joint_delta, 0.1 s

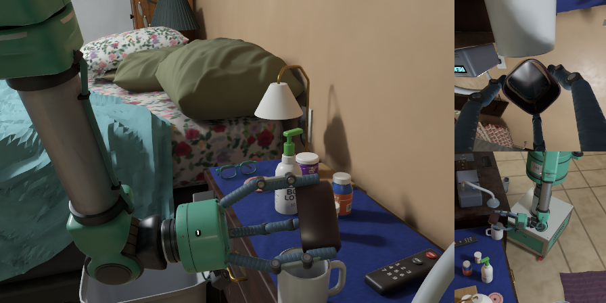R joints -25 40 61 60 -98 95 124, 770 24 175, 52 -85 13, 72 35 -60, 100. Torso joints 154. Camera 307 -104 454, 81 48 -35, 50 -87 -4

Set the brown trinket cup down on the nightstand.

R497467494516529429493476
